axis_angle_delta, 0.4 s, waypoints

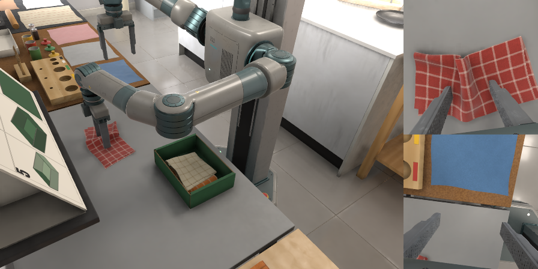R 414 -332 962, 0 0 -100, -100 1 0, 110. L 621 -29 801, -1 0 -100, 2 100 -1, 68. Base. Camera 826 875 1549, -45 -63 -64, -83 55 4

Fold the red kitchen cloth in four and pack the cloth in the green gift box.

right position: 0.0 0.0 0.0
left position: 0.4 0.0 -0.2; rotation: -0.09 -1.00 0.03 0.3
base: 0.0 0.0 0.0
